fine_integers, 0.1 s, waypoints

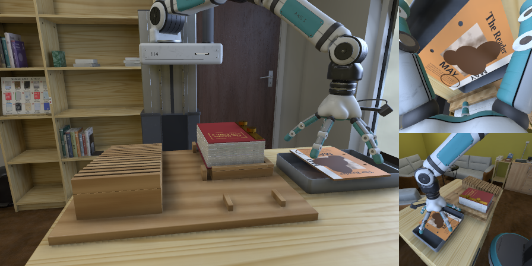R 599 438 76, 0 -2 -100, 2 -100 2, 158, tips 0 -117 128, 111 -36 130, 70 96 129, -69 96 129, -111 -36 130. Base. Camera 1215 17 303, -96 10 -26, 10 99 -1
59924,43764,7551,31186,282,-43,15810,0,-11688,12814,11109,-3606,12959,6952,9575,12879,-6933,9560,12879,-11061,-3576,12995,0,0,0

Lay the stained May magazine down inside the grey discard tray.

59987,43784,7475,31213,336,14,15810,0,-11682,12735,11245,-3644,12829,6981,9607,12840,-6978,9620,12811,-11259,-3634,12808,9,-3,-2
